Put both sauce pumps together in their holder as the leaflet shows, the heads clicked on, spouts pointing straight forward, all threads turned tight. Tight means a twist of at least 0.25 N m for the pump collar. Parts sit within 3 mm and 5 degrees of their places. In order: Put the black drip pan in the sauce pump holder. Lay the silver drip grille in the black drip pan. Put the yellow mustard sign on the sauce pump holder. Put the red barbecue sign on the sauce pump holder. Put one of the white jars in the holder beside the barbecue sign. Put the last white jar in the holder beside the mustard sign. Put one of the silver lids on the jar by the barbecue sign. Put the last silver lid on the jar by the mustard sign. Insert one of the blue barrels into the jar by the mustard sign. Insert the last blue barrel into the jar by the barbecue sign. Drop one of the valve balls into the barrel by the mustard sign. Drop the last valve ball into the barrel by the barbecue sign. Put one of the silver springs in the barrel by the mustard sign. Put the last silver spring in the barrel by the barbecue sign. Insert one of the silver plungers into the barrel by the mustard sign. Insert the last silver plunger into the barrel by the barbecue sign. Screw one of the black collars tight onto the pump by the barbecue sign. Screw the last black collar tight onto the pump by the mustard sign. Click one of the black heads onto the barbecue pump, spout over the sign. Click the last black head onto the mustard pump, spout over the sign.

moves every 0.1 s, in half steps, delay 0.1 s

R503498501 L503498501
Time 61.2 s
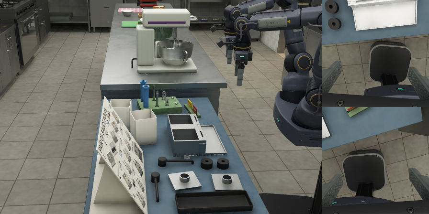C524 R586634701500600500510500599110e657557729 L581629612500600500510500599110e651556579

B504502502
B513506507
R499500498 B526511515
L495502496 B539517522
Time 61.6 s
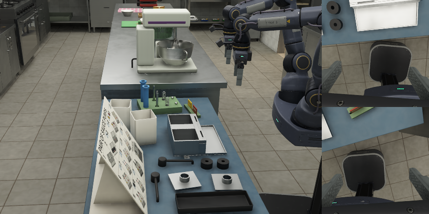C524 R582633699500600500509500600110e654557728 L579628610500600500509500600110e649556578

B549521527
B555524530
B558526532
B557526532
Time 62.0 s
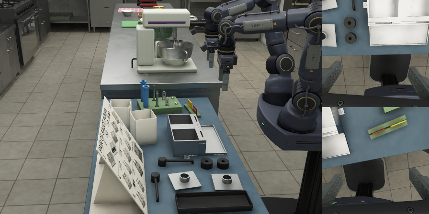C524 R557634683500600500501500600110e629557719 L560629594500600500501500600110e635556569

B553523530
B548521527
B536516520
B524510513
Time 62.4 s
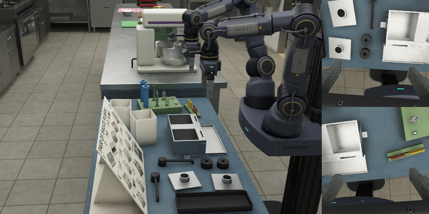C524 R532634665500600500493500600110e601557706 L543629576500600500493500600110e620556557

hold
hold
hold
hold
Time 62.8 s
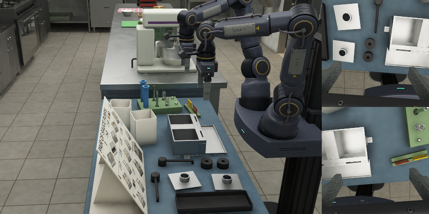C524 R529633662500600500491500600110e594557702 L541628573500600500491500600110e616556553

hold
hold
hold
hold
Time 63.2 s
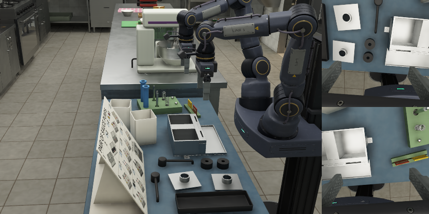C524 R528634662500600500491500600110e593557702 L541629573500600500491500600110e615556554

R509502523500502500500 L506518478500500500491
R515506549500504500500 L507540454500500500477
R523510575500508500500 L510558431
R529512588500510500500 L511566421500500500473
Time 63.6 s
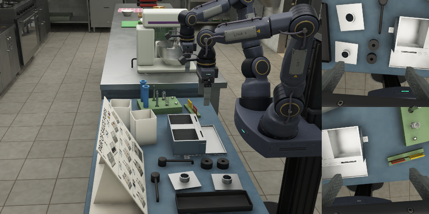C524 R530635668500600500493500600110e596557704 L541634567500600500491500600093e616556553

R530514594500510500500 L513572416
R530514598500510500500 L512574411498500501486
R529514597500510500500 L512574411
R530512594500510500500 L513572413498500501486
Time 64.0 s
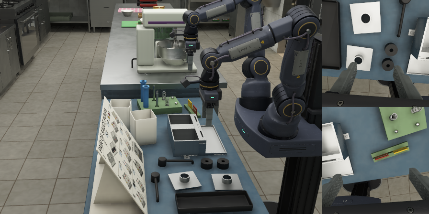C524 R536638687500600499500501600110e607557708 L543649549500600500491500600059e615557551

R529512592503510501500 L513574413
R528510586503508501500 L512572414500500500487
R522508568500506500500 L513570416
R518506550500506500500 L512566418499500503493
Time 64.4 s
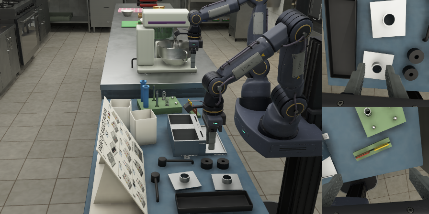C524 R542640706500600500507500600110e615557709 L546665531501600500491500600033e608560548

R511504526 L511554433
R506500510 L507538454
L504520475
hold
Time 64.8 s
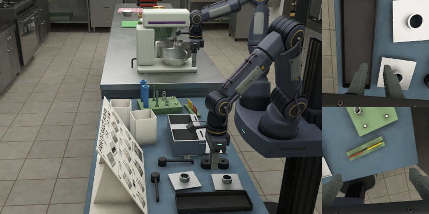C524 R543641711500600500509500600110e617557709 L547676518500600500491500600026e600564543

hold
hold
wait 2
L503498501
hold
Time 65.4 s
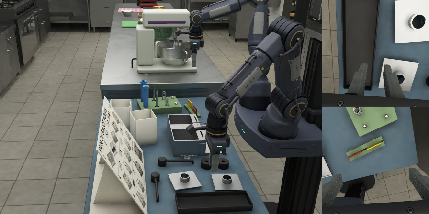C524 R543641711500600500509500600110e617557709 L547675518500600500491500600026e600564543

hold
L501498502
hold
L503502501
L502524499
L502550499
L499570498
L501576497
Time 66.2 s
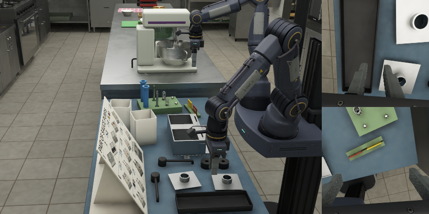C524 R543641711500600500509500600110e617557709 L547680518500600500491500600026e597566542

L502570499500500500500
L502552499
L501528502
L503510501500500500500
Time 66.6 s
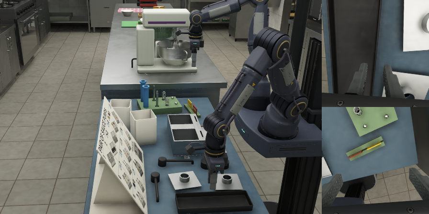C524 R543641711500600500509500600110e617557709 L547695518500600500491500600026e588572538

hold
hold
L500512500
L500526500
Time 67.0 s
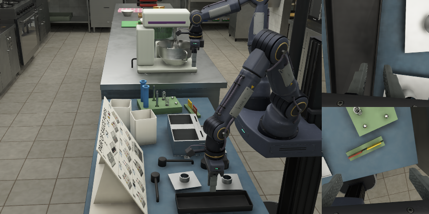C524 R543641711500600500509500600110e617557709 L547696518500600500491500600026e588573538

L500534500
L500528500
L501516502
hold
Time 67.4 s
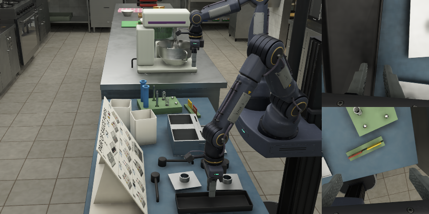C524 R543641711500600500509500600110e617557709 L547702518500600500491500600026e584577536

L503500501
L502500499500500500474
hold
hold
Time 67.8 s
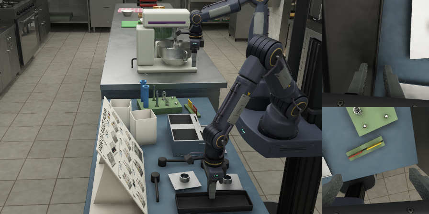C524 R543641711500600500509500600110e617557709 L547703518500600500491500600019e583577536

hold
hold
hold
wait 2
L501466502
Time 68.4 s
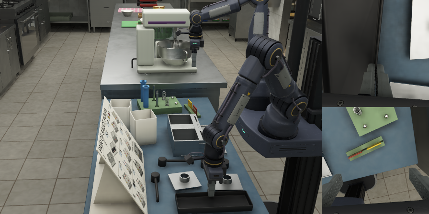C524 R543641711500600500509500600110e617557709 L547703518500600500491500600002e583577536

L502434503
L506410515498506501500
R503500501 L513408530500512500500
L522422557500524500500
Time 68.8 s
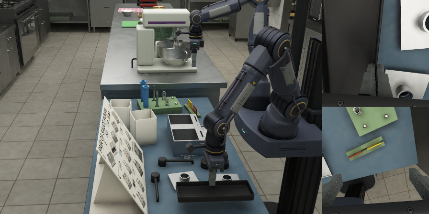C524 R543641710500600500509500600110e617557709 L547690520500600500494500600002e590571539

L530446582500534500500
L535470598500540500500
L536482600500542500500
L536488600499542498500
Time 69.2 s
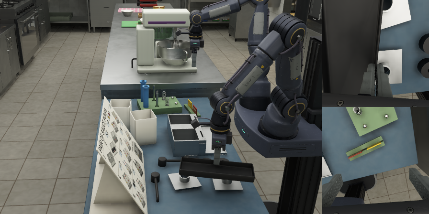C524 R543641711500600500509500600110e617557709 L553680537500600500518500598002e602562546

L537490597501540497500
L538490599502540499500
L537490597501540502500
L537490601500542500500
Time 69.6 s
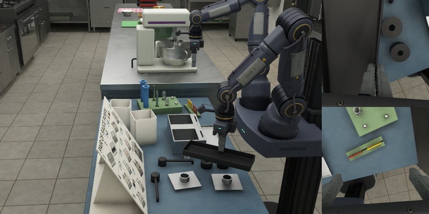C524 R543641711500600500509500600110e617557709 L560678556500600500546500589002e609559550

L536490600500540500500
L536490600502542499500
L537490597502540499500
L537490597502540499500
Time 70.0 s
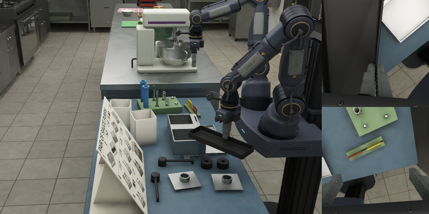C524 R543641711500600500509500600110e617557709 L568676577500600499570500571002e611557553

L537490597500540500500
L536490600502542499500
L535490598502540499500
L535490598502540499500
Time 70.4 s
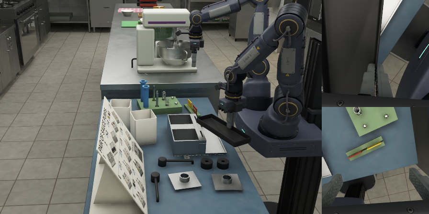C524 R543641711500600500509500600110e617557709 L575674597500600499588500548002e608556557

L535492598502540499500
L527504596502540499500
L515520591503538501500
L495544570503530501500
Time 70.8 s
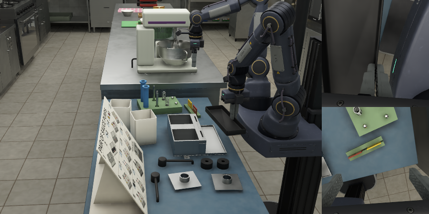C524 R543641711500600500509500600110e617557709 L581674617500600499598500521002e600557567

L476564542500518500500
L461574516500508500500
L457574502
L462562495
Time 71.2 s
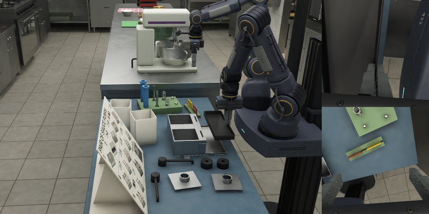C524 R543641711500600500509500600110e617557709 L576688625501600499600499509002e584562582

L468550493
L483528494
L493510497
hold
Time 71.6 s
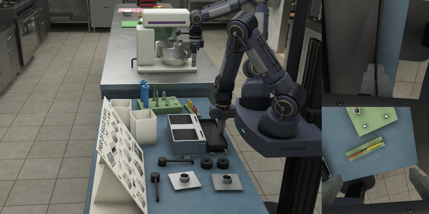C524 R543641711500600500509500600110e617557709 L570697624501600500600500509002e575568589

hold
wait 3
L502498496
hold
hold
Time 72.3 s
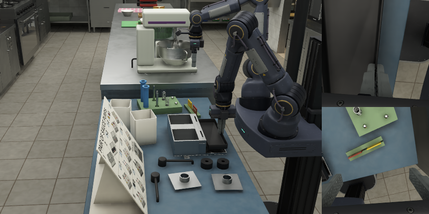C524 R543641711500600500509500600110e617557709 L570697624500600500600500509002e575568589

hold
L492510498
L485520498501500502500
L487524498
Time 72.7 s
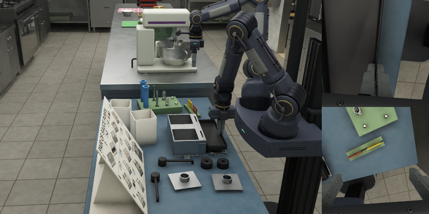C524 R543641711500600500509500600110e617557709 L569698624500600500600500509002e575569589

L497520499
L502512499
hold
hold
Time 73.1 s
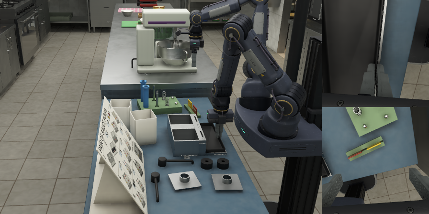C524 R543641711500600500509500600110e617557709 L568702624500600500600500509002e572571593

L502500499500500500512
hold
hold
hold
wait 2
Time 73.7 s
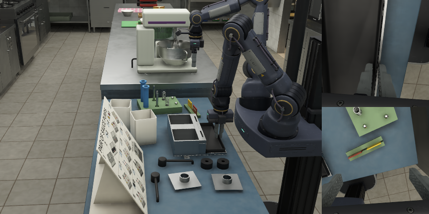C524 R543641711500600500509500600110e617557709 L568702624500600500600500509014e572572593

hold
hold
R481492495501504502495 L501470495500498500500
R454488493500508504486 L501444486500494500504
R422500486501516506500 L497440464500482500500
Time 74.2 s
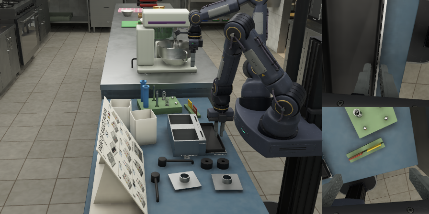C524 R540640711499600500511500599110e616557709 L568698623500600500599500510014e573570591

R401516482501520509476 L497452444500468500508
R389526482502522511500 L496456435500462500500
R385526482503522512488 L496456430500460500511
R388526483504522511500 L496458430500462500500
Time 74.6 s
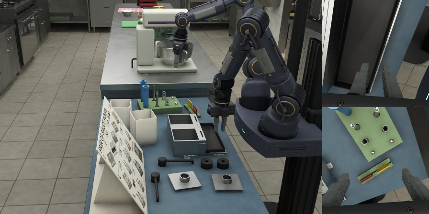C524 R519644707494600501524500597079e599558708 L566688612500600500595500532025e582563576

R385526482504524511490 L496458430500462500504
R386526484504524511500 L495458433500462500500
R386526484504522511491 L495458433500462500504
R387526486504522511500 L495458433500462500500
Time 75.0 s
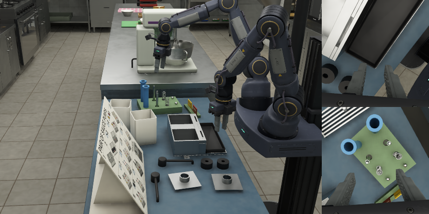C524 R496650704488599506540499592060e579564705 L565679598500600500583500556033e595559563

R384526485504524511490 L496458430500460500503
R386528484504524511500 L494458431499462498500
R389530485506522510492 L495458433499462498504
R398538489506520510500 L495458433498462501500
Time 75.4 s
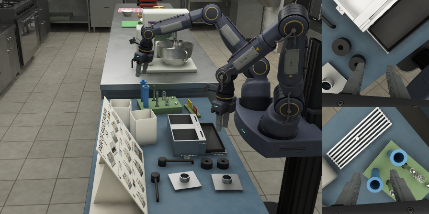C524 R472656701483598511555500584041e560575698 L564671584500600500564499577040e609557555

R408548490505518509497 L495458433498460501504
R430562493504514507500 L495456433500460500500
R453572495503510505500 L495458433499462498503
R474576499503506505500 L495458433499462498500
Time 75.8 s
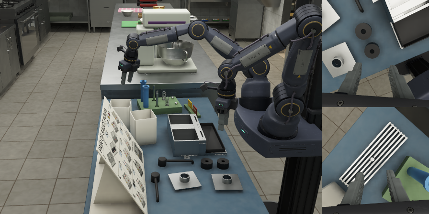C524 R454667699480597517564500577036e544593690 L562662570500600501540500592047e621556552

R488576500 L495458433498462501504
R498574501 L495458433498462501500
R503574501 L495458433500462500504
R501564502 L496460435499462498500
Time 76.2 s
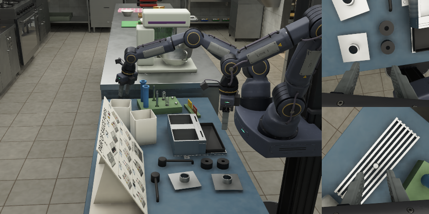C524 R452683699479596518565500576036e539602689 L561653556500600500513500599055e629557551

R501554502 L495458433499462498503
R503532501 L496458435498464501500
R503510501 L495462440498466501500
L496470451500472500500
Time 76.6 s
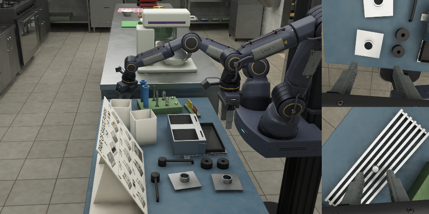C524 R452693699479596518565500576036e537607689 L559645543500600500486500599058e632557551

L499478463500480500500
L500488481500488500500
L501494495
hold
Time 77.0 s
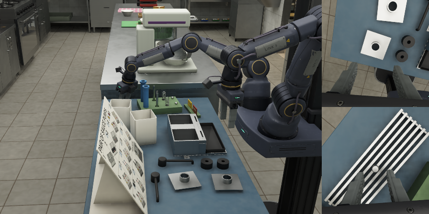C524 R452693699479596518565500576036e537607689 L559641536500600500473500596058e632557551

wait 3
R503496501 L502498503
hold
hold
L503500501
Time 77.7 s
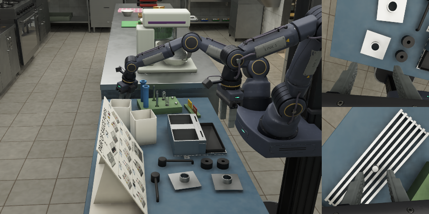C524 R452693699479596518565500576036e537607689 L559641536500600500473500596058e631557551

hold
R503500501
R498514504
R495530508500502500500
R493540509
R493534509
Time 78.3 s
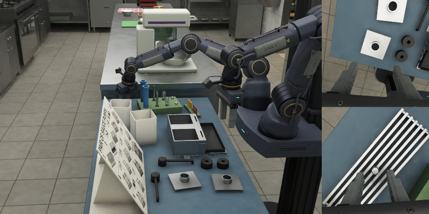C524 R451696700479596518566500576036e536610689 L559641536500600500473500596058e632557551

R497520507
hold
hold
R502496499500500500463
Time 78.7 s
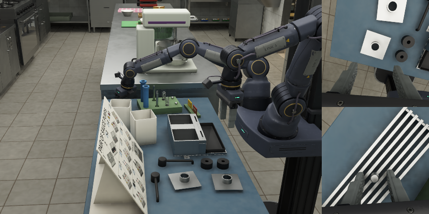C524 R450701701479596518566500575036e535614689 L559641536500600500473500596058e632557551

hold
hold
hold
hold
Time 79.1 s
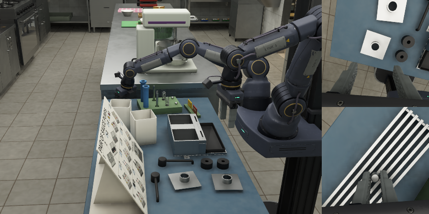C524 R450701701479596518566500575013e535614689 L559641536500600500473500596058e632557551

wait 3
R503470501
R503438501
R500406500
R504398500
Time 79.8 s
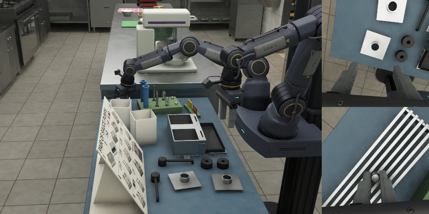C524 R450695701479596518566500575013e536611689 L559641536500600500473500596058e632557551

R502390499
R504390500
R506392499
R514394492
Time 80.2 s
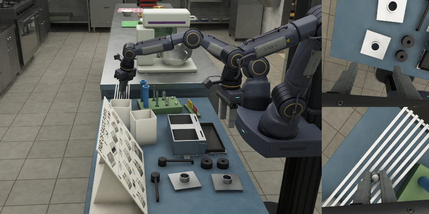C524 R450674701479596518566500575013e539602689 L559641536500600500473500596058e632557551

R534402480
R557422466
R579448453
R593476445
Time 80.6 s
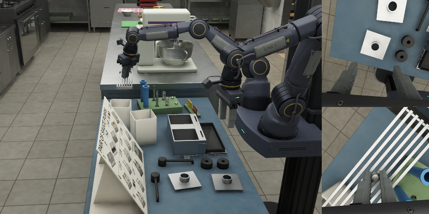C524 R456655697479596518566500575013e547588688 L559641536500600500473500596058e632557551

R600498441e572424499
R601506440499498498500
R603510439
R601510440
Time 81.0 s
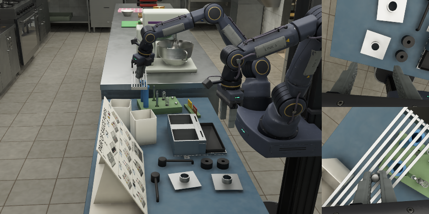C524 R476653684479596518565500576013e562571687 L559641536500600500473500596058e631557551

R603512439500500500500
R601510440
R602510437
R601510440
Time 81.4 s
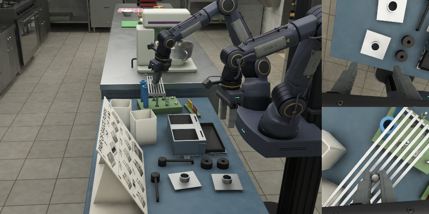C524 R497656672479596518565500576013e574563685 L559641536500600500473500596058e631557551

R600510441
R600510441
R599510439499498498500
R600510441
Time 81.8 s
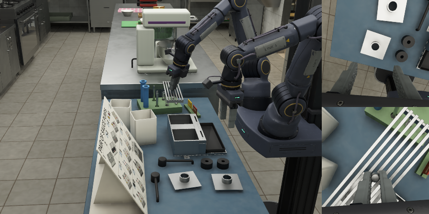C524 R517658659479596518565500576013e584558683 L559641536500600500473500596058e631557551

R601512440
R603512439
R601510440
R600510441
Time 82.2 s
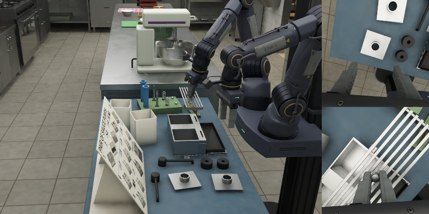C524 R538661646479596518564500576013e592555680 L559641536500600500473500596058e631557551

R599512439
R599514439500498500500
R590526440
R572542445
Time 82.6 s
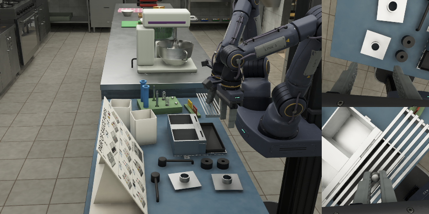C524 R558664633479596518564500577013e597554674 L559641536500600500473500596058e631557551

R537562457
R500572472
R471578487
R460572496
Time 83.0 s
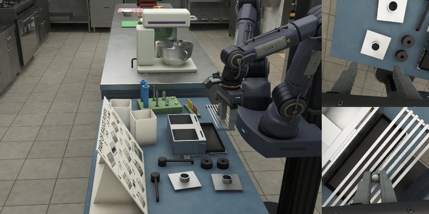C524 R567676624479596518564500577013e595557658 L559641536500600500473500596058e631557551

R464560498
R471546499
R484526500
R494508501
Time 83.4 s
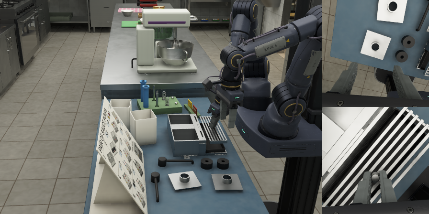C524 R559689623479596518564500577013e588564646 L559641536500600500473500596058e631557551

hold
hold
R498508501
R495516503
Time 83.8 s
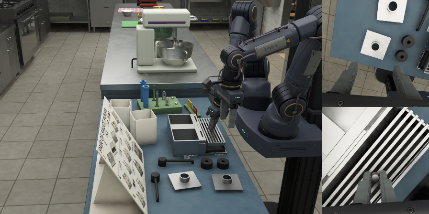C524 R558690622479596518564500577013e587565645 L559641536500600500473500596058e631557551

R497520502
R499514503
R501508502e492506495
hold
